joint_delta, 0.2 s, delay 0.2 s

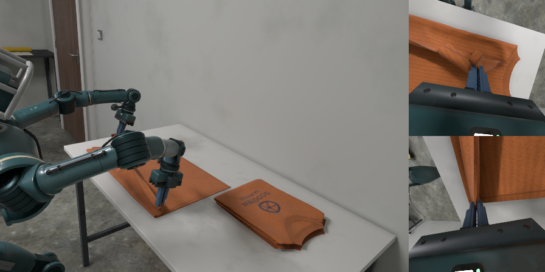R joints -59 146 44 85 -52 80 -57, 471 -248 851, -26 0 -97, 97 -1 -26, 4. L joints 103 18 -112 33 116 -112 14, 562 260 913, -38 1 -93, 1 100 1, 3. Torso joints 259. Base. Camera -58 -1034 1491, 63 69 -37, 76 -65 8

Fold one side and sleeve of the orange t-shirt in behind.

R502498499505499499502502 L503508501517501503509497 B501500500
